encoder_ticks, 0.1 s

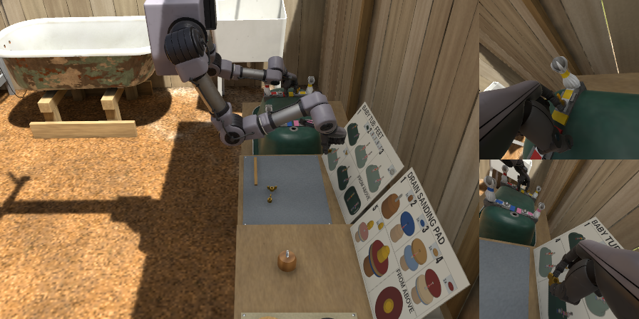R joints 18 -4 98 26 -92 -49, 526 -160 169, 0 0 -100, 57 82 0, 3, tips 15 34 124, 21 58 125, 5 45 63, -12 43 56, -28 40 51. L joints -2 22 80 -13 -55 62, 446 516 47, 4 4 -100, -62 -78 -5, 29, tips 15 -15 125, 23 -75 126, 5 -43 74, -11 -40 66, -27 -38 59. Torso joints 589. Base. Camera 236 -1461 1111, -3 80 -60, 100 1 -3
2248,2004,3158,2343,1003,1493,3,15,34,124,21,58,125,5,45,63,-12,43,56,-28,40,51,2029,2301,2957,1903,1422,2759,29,15,-15,125,23,-75,126,5,-43,74,-11,-40,66,-27,-38,59,589,0,0,2048

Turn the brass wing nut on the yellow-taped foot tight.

2248,2003,3158,2342,1003,1493,0,19,47,120,21,45,120,5,45,63,-12,43,56,-28,40,51,2027,2325,2945,1925,1436,2760,30,15,-15,125,23,-78,126,5,-43,74,-12,-40,65,-27,-38,59,589,0,0,2048
